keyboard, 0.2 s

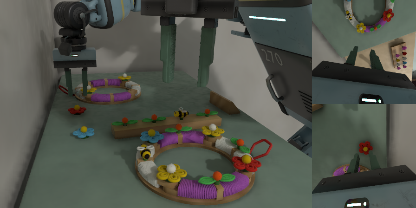R -220 236 767, 0 100 0, -97 0 -24, 29. L 41 85 360, -1 100 0, 93 1 -37, 36. Base. Camera 305, 1 33 94, 100 -2 0

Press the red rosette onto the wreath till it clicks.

R> a1 f6 s2
